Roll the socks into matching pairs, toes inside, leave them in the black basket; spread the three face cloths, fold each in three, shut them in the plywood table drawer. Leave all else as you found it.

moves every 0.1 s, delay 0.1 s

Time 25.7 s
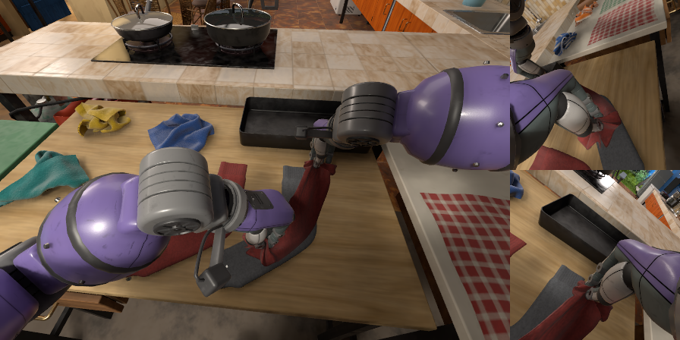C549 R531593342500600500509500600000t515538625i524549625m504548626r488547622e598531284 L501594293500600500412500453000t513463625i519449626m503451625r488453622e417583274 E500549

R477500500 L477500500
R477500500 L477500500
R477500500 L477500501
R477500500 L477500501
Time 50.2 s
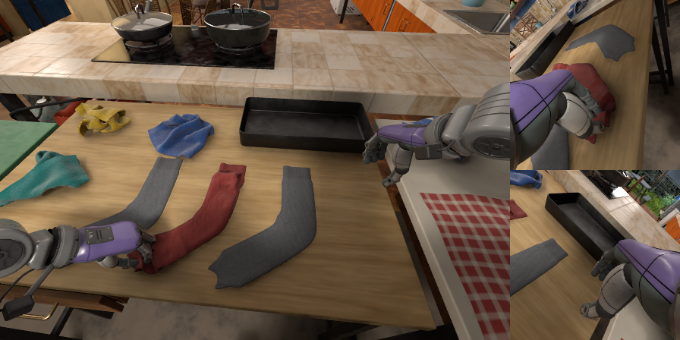C549 R562588330500600500482500598050t515515624i521579625m504580625r487580622e619529252 L435622295506600503415507447008t515464625i521442626m504442626r488447622e371539233 E500549

Lt500494500i500508499m500505500
Lt500493500i499503499m500505500
Lt500494499m500506499
L499502499t501493498i499505498m500502499
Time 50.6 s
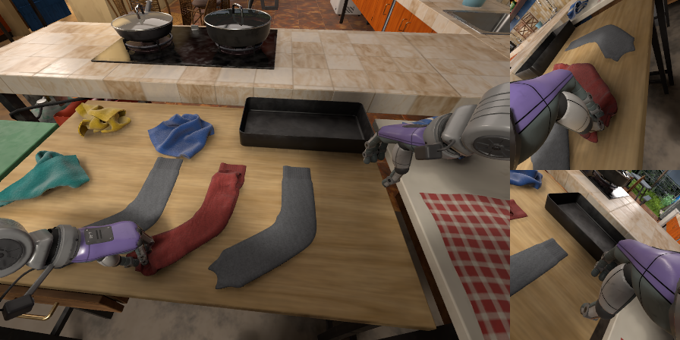C549 R562588330500600500482500598050t515515624i521579625m504580625r487580622e619529252 L435622295506600504415507447001t515463626i522448626m504447626r487453621e371539233 E500549

Lt501486495i500509497m500503498
Lt502480494i499511496m500504498
L499502499t502478493i499512496m500505498
hold
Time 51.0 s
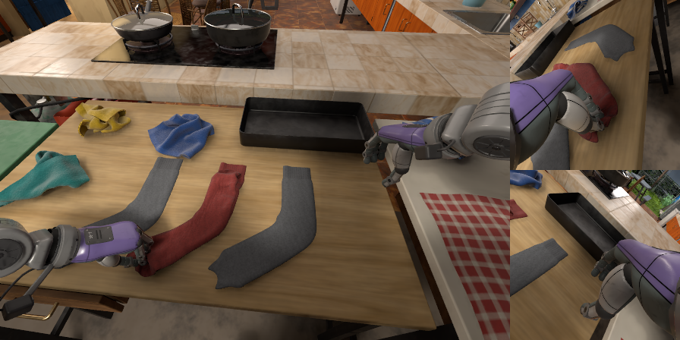C549 R562588330500600500482500598050t515515624i521579625m504580625r487580622e619529252 L435622295506600503415506447000t514463626i521449626m504448626r488453621e371539233 E500549

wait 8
L500503499
hold
L499502499
hold
hold
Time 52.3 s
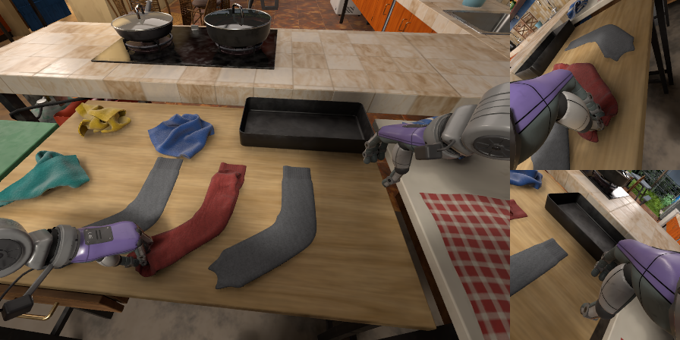C549 R562588330500600500482500598050t515515624i521579625m504580625r487580622e619529252 L435622295505600503415506447000t515462626i522448626m503448626r488453621e371538233 E500549

hold
hold
L499498499
L498495498
L498494498499500501500
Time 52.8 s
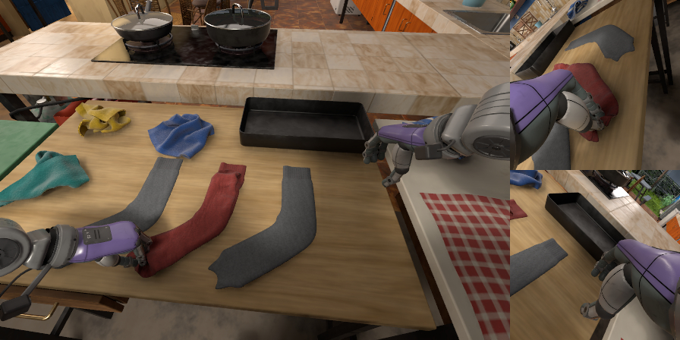C549 R562588330500600500482500598050t515515624i521579625m504580625r487580622e619529252 L434621295505600503415506447000t515462626i522448626m503447626r488453621e371537233 E500549

L498494498499500502500
L498494499499500502500
L497495499498500503500
L497495499497500504500
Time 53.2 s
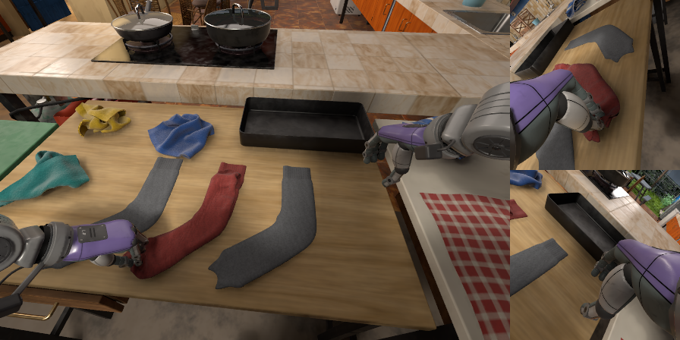C549 R562588330500600500482500598050t515515624i521579625m504580625r487580622e619529252 L433619294503600501415503447000t515462626i522448626m503447626r488453621e370534233 E500549

L497495498498500504500
L497496498498500504500
L497497498497500504500
L498498498497500503500
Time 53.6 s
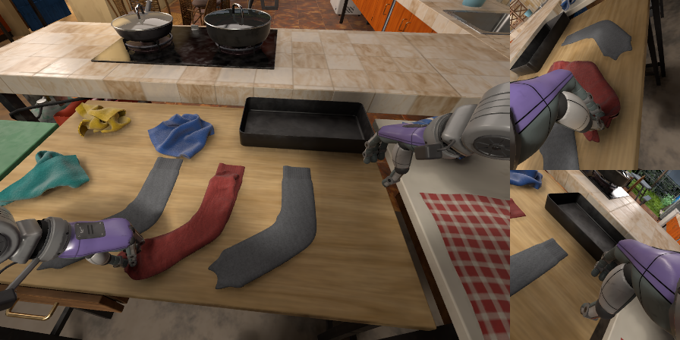C549 R562588330500600500482500598050t515515624i521579625m504580625r487580622e619529252 L432617293496600498415496447000t515462626i522448626m503447626r488453621e370533233 E500549

L498499499498500503500
L498499499499500503500
L499500499499500502500
L499500499
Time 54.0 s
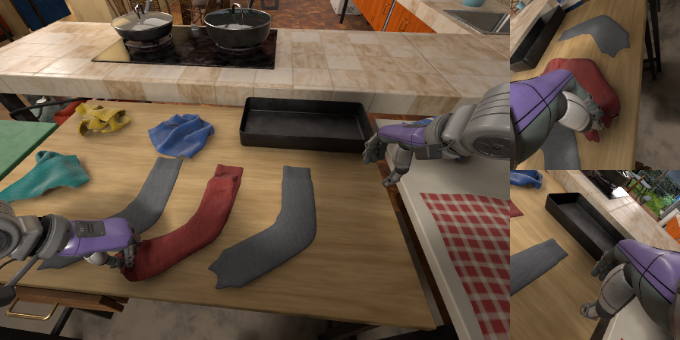C549 R562588330500600500482500598050t515515624i521579625m504580625r487580622e619529252 L431616292492600495416491447000t515462626i522448626m503447626r488453621e370533233 E500549

hold
hold
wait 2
L501500500498500502500
L502499501497500505500
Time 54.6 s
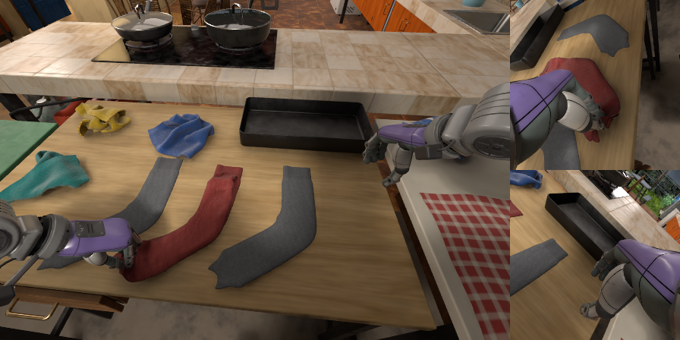C549 R562588330500600500482500598050t515515624i521579625m504580625r487580622e619529252 L430616292492599494416490447000t515462626i522448626m503447626r488453621e370533233 E500549

L502498501496500507500
L502498502496500507500
L503498502495500508500
L503498502495500509500
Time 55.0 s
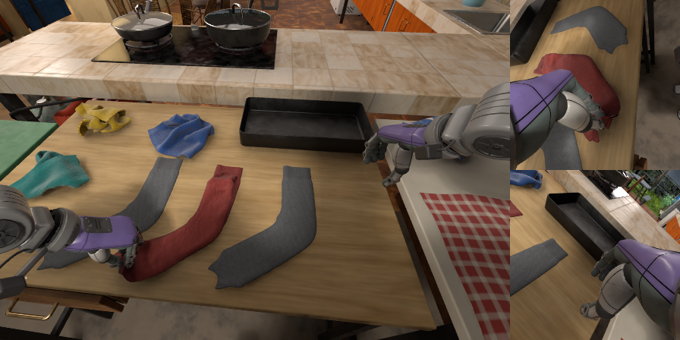C549 R562588330500600500482500598050t515515624i521579625m504580625r487580622e619529252 L431616292483598489417480448000t515462626i522448626m503447626r488453621e371541234 E500549

L504498502495500509500
L504499502494500509500
L504500502493500510500
L504500503493500511500
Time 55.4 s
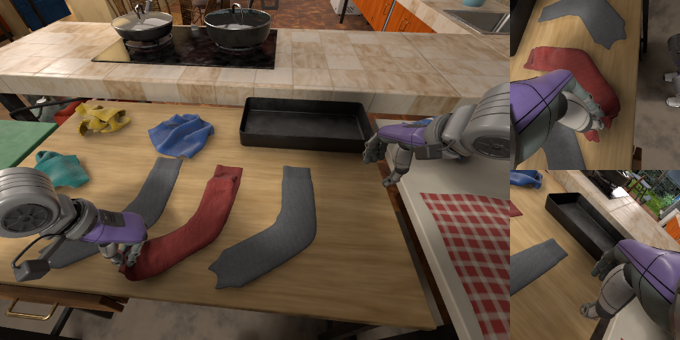C549 R562588330500600500482500598050t515515624i521579625m504580625r487580622e619529252 L432615293470594481421465450000t515462626i522448626m503448626r488453621e375554239 E500549

L505500503493500511500
L505501503493500511500
L506502503493500512500
L506502504493501512500
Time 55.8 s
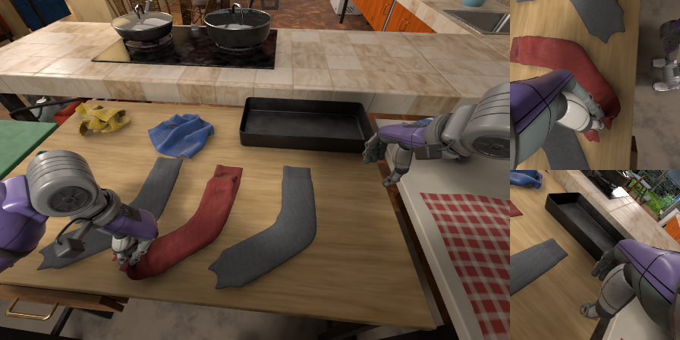C549 R562588330500600500482500598050t515515624i521579625m504580625r487580622e619529252 L433615294454584470429445455000t515462626i522449626m503448626r488453621e385567252 E500549

L506502504493501511500e518510526
L506502504493500511500e516504527
L507502504493500511500e517501527
L507503504493500511500e517499527
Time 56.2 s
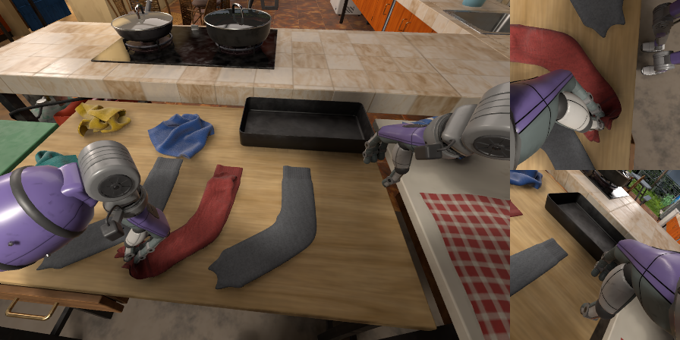C549 R562588330500600500482500598050t515515624i521579625m504580625r487580622e619529252 L436615295440571462440429462000t515462626i522449626m503448626r488453621e392570263 E500549

L506503504493500511500e516497525
L506503504494500511500e517497524
L506503504494500510500e516496521
L506505503494500510500e516497520
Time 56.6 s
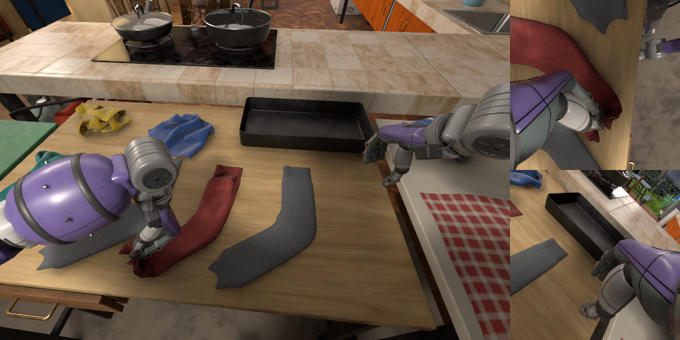C549 R562588330500600500482500598050t515515624i521579625m504580625r487580622e619529252 L438616297431557456452418469000t515462626i522449626m503448626r488453621e398569271 E500549

L506506503494500509500e516495519
L505507503495500508500e515493518
L505507504496500507500e514493516
L505506503496500507500e514495514
